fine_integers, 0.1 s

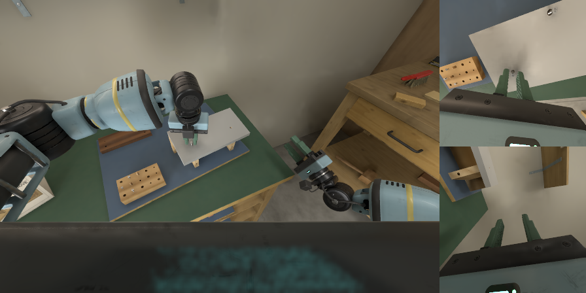R 471 -249 154, 84 51 19, -17 -9 98, 40. L 477 99 161, 14 10 -99, 3 -100 -9, 17. Base. Head 0 50. Camera 96 0 583, 64 0 -77, 0 -100 0
47093,-24931,15355,7887,14161,17118,3986,47692,9908,16111,-30371,-342,-2190,1738,0,0,0,-13,8727

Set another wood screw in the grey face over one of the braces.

47094,-24933,15345,7889,14162,17116,3986,47693,9902,16113,-30370,-344,-2180,2026,4,-6,-1,-8,8725
